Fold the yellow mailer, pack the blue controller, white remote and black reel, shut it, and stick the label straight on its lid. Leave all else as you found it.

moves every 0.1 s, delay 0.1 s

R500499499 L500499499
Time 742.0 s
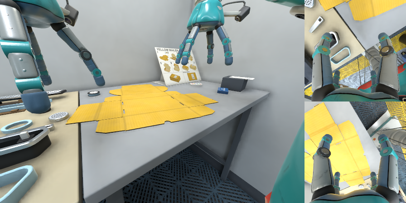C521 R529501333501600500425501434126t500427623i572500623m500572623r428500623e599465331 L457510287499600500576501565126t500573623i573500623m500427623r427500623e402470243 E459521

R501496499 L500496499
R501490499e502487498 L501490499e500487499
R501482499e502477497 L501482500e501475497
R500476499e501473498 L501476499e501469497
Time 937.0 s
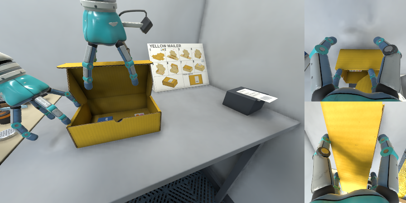C529 R470518322493597524451518415126t500427623i572500623m500573623r426500623e543456295 L425549313533594509417524550110t500562623i562500623m500438623r438500623e357494257 E500529

R506515477481500495500
R503510487488500497500r502500501
Rt500502501 Lr509500502
R500500500r503500501
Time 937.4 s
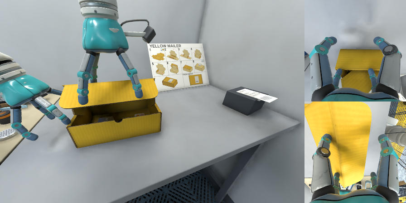C529 R472524311500600501451500413126t500426623i572500623m500573623r426500623e542461296 L425549313533594509417525550110t500562623i562500623m500438623r439500623e357494257 E500529

hold
R500500501t500506500i496500500m500495500r506500500 Lm500523503
R498503505t500513500i488500500m500488500r513500500
R497506509i488500500m500488500r513500500
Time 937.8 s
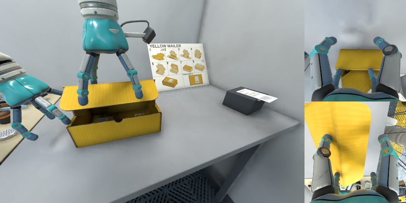C529 R472524311500600500451500413126t500429623i570500623m500570623r429500623e542462296 L425549313533594509417525550110t500562623i562500623m500438623r439500624e357494257 E500529

R497507511500501499500t500511500i490500500m500490500r512500500
R497507511i496500500m500496500r506500500 Lm500523502r508500501
R497507510500501500500t500502501i493500501m500493501r508500501
R497507509501500501500t500511502i476500500m500476500r525500500
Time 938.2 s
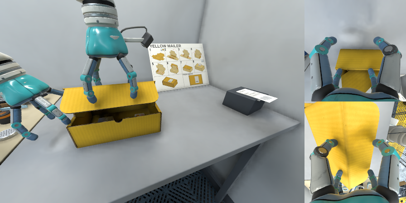C529 R471527315500600500451501413104t500441623i559500623m500558623r441500623e540464295 L425549313533594509417525550110t500562623i562500623m500439623r439500624e357494257 E500529

R498506508502500501500t500523500i460500494m500460494r540500494 Lr507500501
R498506508504500501500t500525497i464500492m500465492r537500493
R498509508509500502500t500491498i519500499m500520499r480500500
R498512509513500503500i534500500m500535501r464500502
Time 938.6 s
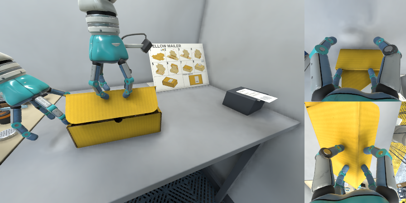C529 R470530319499600505450504413049t500464623i528500621m500526620r475500619e539465295 L425549313533594509417525550109t500562623i562500623m500439623r440500623e357494257 E500529

R498509508509500503500t500482500i538500499m500540500 Lm500522502r506500501
Ri520500497m500525496r488500499
Rm500515496r499500500
Ri501500499m500502499r503500500 L500499501500500500500r505500501
